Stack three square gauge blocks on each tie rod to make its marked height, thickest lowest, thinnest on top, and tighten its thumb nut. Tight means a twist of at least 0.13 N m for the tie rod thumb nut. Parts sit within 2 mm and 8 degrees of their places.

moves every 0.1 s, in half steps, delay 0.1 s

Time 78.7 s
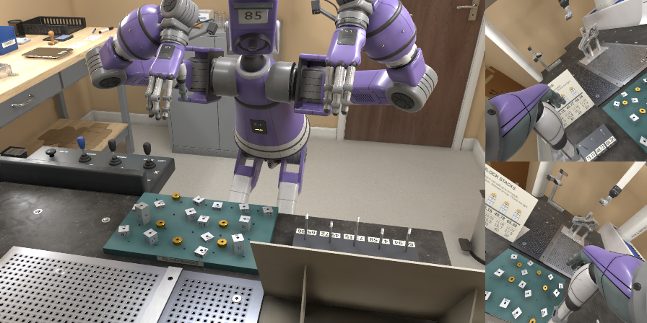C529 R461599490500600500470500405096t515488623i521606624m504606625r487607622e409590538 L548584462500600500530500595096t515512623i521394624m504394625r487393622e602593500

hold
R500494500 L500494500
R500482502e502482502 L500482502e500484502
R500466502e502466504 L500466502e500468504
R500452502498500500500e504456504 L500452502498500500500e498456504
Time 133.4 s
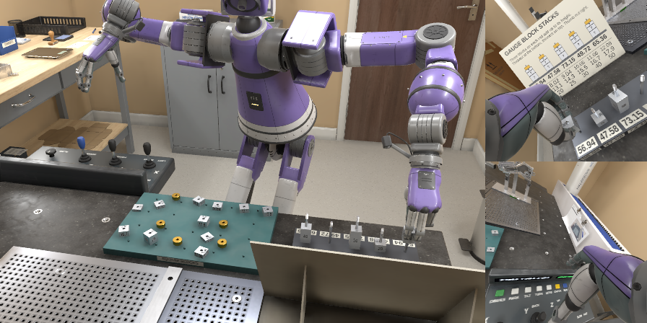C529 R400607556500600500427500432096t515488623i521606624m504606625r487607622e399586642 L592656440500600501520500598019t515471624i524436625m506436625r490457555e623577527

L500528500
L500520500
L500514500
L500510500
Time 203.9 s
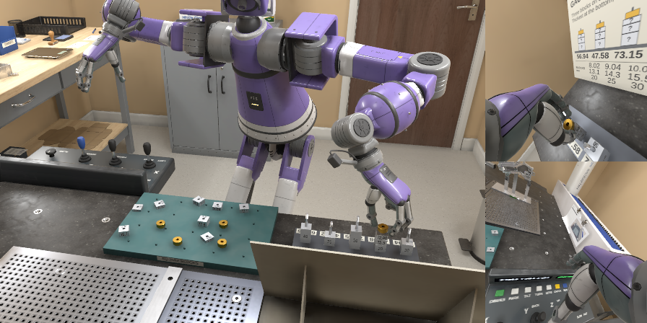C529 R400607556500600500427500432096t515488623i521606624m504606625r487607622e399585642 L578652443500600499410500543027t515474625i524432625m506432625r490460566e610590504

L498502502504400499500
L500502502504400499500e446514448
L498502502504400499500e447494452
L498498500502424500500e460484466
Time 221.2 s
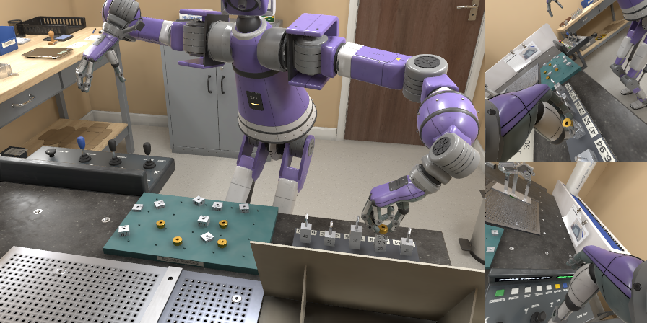C529 R400607556500600500427500432096t515488623i521606624m504606625r487607622e399585642 L578653444500600499598500478013t515468624i524441625m507438625r490457556e611590505

L497498497t499495499i499503499m500502499
L497498495500496502500t501500500i500499500m500501500
L498496492500492502500t500501500m500499500
L499496494500490500500t500501500i500498500m500498500
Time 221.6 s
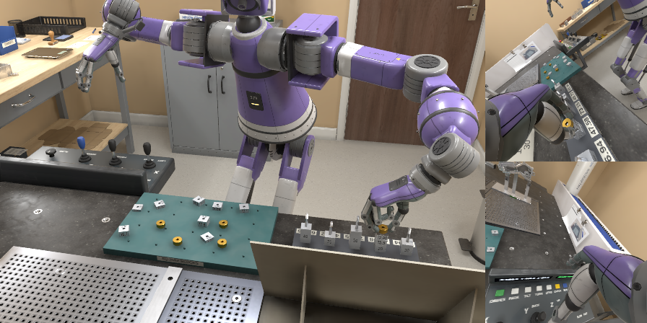C529 R400607556500600500427500432096t515488623i521606624m504606625r487607622e399585642 L578653443500600499598500479016t516469624i524440626m507438625r490457556e611590505

L497498497500462500500t499502500i500498500m500497500
L500500498502422500500t499503500i500497500m500496500
L500498500500402502500t499503500i500497500
L500498502500398500500
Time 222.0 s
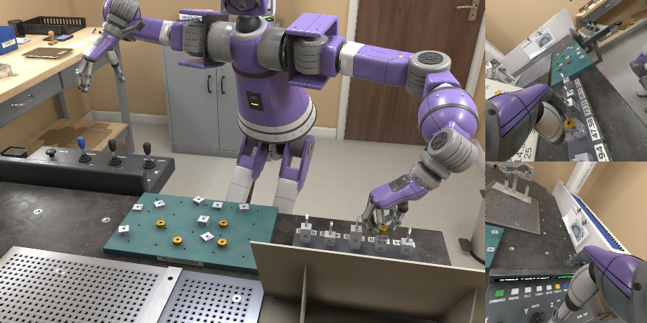C529 R400607556500600500427500432096t515488623i521606624m504606625r487607622e399585642 L578653443501600500598499519022t516472624i525436626m507434625r490457556e618587516

L500498502500408500500t500501500i499496500r500502504
L500500500498422502500r500503506
L500500498498432502500m500499500r500502508
L498500500500436500500
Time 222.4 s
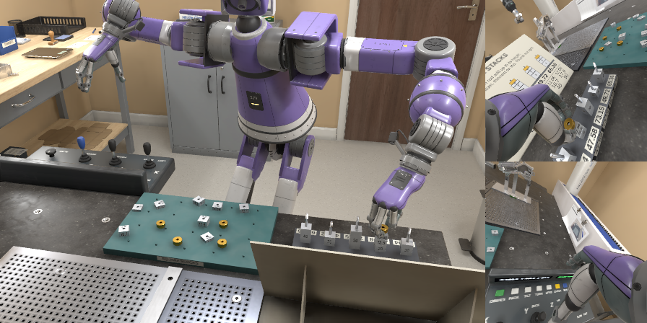C529 R400607556500600500427500432096t515488623i521606624m504606625r487607622e399585642 L578653443501600500566500575026t515474624i524432626m507433625r490459560e622582525

L498498500500436500500r500500504e505492513
L498498500498436500500
L500500498498432500500e499516496
L502502498500418500500r500500501
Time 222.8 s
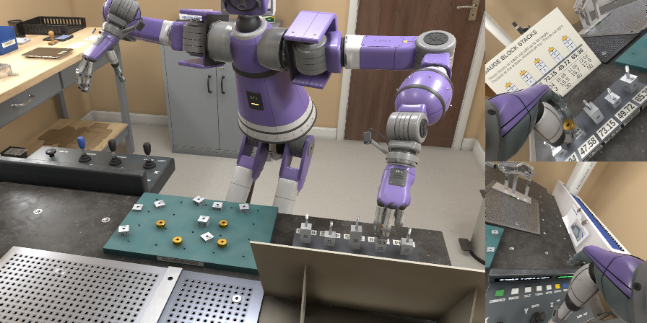C529 R400607556500600500427500432096t515488623i521606624m504606625r487607622e399585642 L578653443500600500524500597027t515474624i524432626m507432625r490460565e623582526

L502498498500404500500
L500498498500398498500
L500498498500396498500
L500500498500394498500
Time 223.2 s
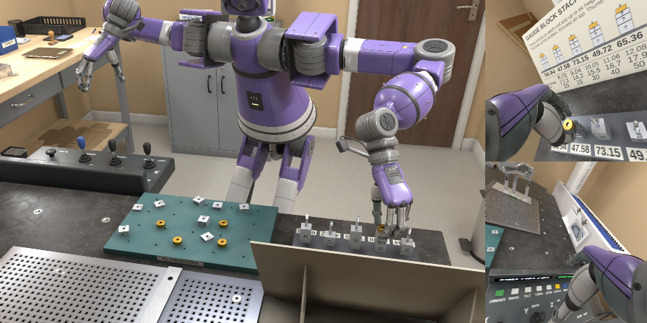C529 R400607556500600500427500432096t515488623i521606624m504606625r487607622e399585642 L578653443500600500454500589027t515474624i524432626m507432625r490460566e618586515

L500502500502394498500
L500502500502394500500e440522421
L500500500502400500500
L498498500502440498500
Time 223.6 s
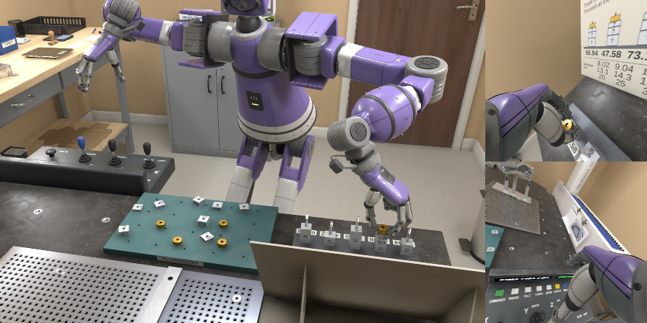C529 R400607556500600500427500432096t515488623i521606624m504606625r487607622e399585642 L578652442499600499405500530027t515474624i524432626m507432625r490460566e606591500

L498502502
hold
L500500502502500500500
hold
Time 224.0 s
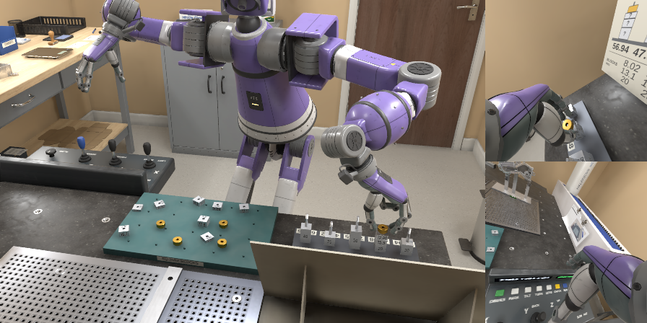C529 R400607556500600500427500432096t515488623i521606624m504606625r487607622e399585642 L578652443500600500401500512027t515474624i524432626m507432625r490460566e605592498

hold
L500502500
L500504502
hold
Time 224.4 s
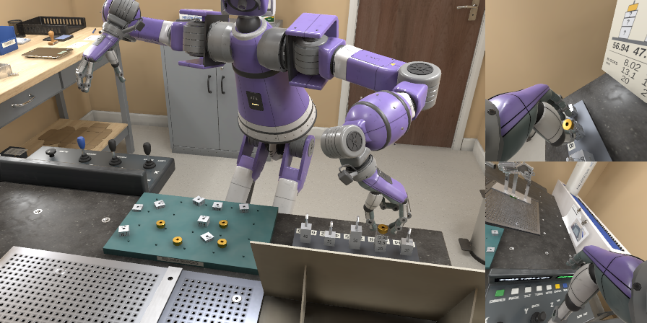C529 R400607556500600500427500432096t515488623i521606624m504606625r487607622e399585642 L578653443501600500401501512027t515474624i524432626m507432625r490460566e604592498

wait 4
Lt500496500i500507499m500504500
L500500500500502500500
L502500502500504500500t499496500m500504500
L502500502500506500500t499496500i500504500m500504500
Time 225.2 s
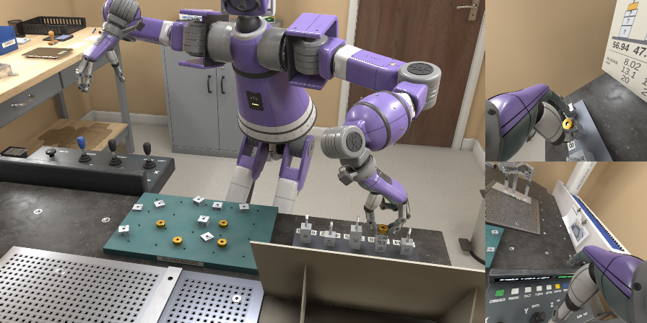C529 R400607556500600500427500432096t515488623i521606624m504606625r487607622e399585642 L578653443501600500401500513019t516471624i524438625m507435625r490460566e605592498

L500500500500506500500t499501500i500504500m500504500
L500500500500514500500m500504500
L502500500500548500500t500494498i499502499m499502499
L500500500500584500500t501481494i499506497m499506497r500500498
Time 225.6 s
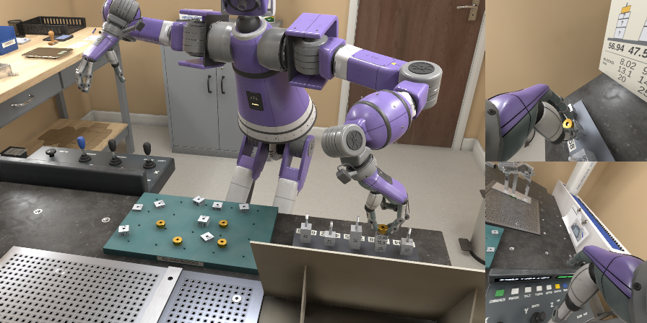C529 R400607556500600500427500432096t515488623i521606624m504606625r487607622e399585642 L578653443501600500403500524017t515472625i524440625m507439625r490460566e608591501

L500500502500602500500t503470489i498511496m499510495r500500497
L502500502500604502500t502468487i498513495m500512494
L502500500500602502500t501470488r500500497
L504500499498604500500t500472488r500500497e539476576
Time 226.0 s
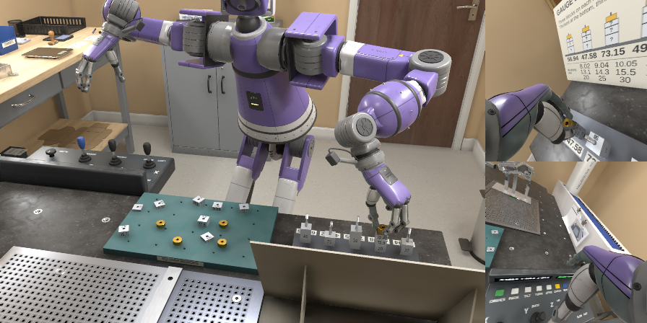C529 R400607556500600500427500432096t515488623i521606624m504606625r487607622e399585642 L577653443500600501446500584012t518467624i524442625m506439624r490460563e619586517

L504500501498598502500m499513494
L504500501500594502500r500500497
L504500499500582500500e504464518
L503498497498566502500t499472488r500499497
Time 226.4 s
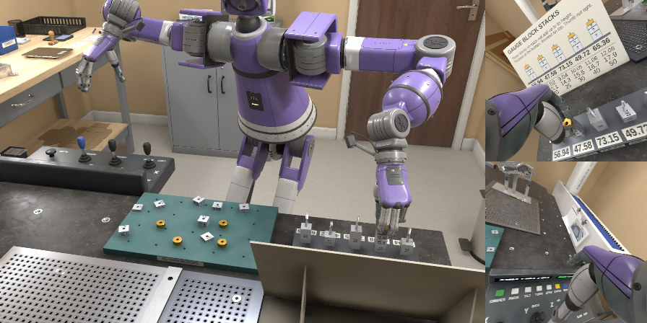C529 R400607556500600500427500432096t515488623i521606624m504606625r487607622e399585642 L577653444501600500516499599012t518467624i524442625m506439625r490460560e623580526

L503498497498560502500
L505500497500558500500
L503500495500560500500r500499498
L503498495500562502500
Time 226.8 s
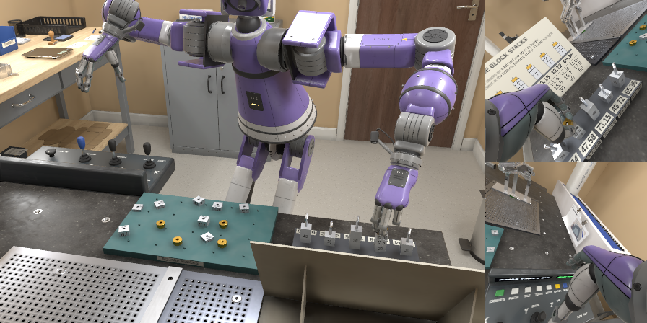C529 R400607556500600500427500432096t515488623i521606624m504606625r487607622e399585642 L578653444501600500559499581012t517467624i524441625m506439625r490459557e622580525

L503498495500566502500
L503498495500580500500
L501498496498596500500
L501498494500604502500t498473488r500499500
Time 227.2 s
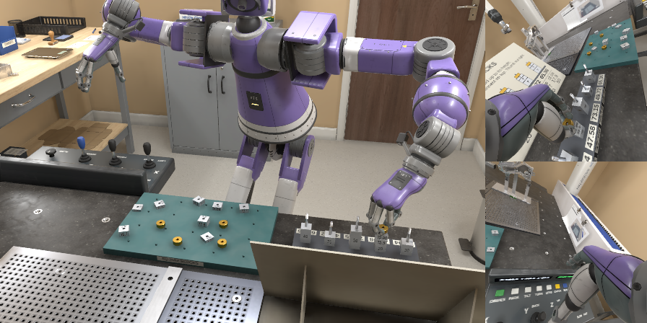C529 R400607556500600500427500432096t515488623i521606624m504606625r487607622e399585642 L578653444501600500593499537012t517467624i524441625m506439625r490458556e618586516

L501498494500598502500
L499498494500560502500
L499498494500522500500
L497498497500504500500
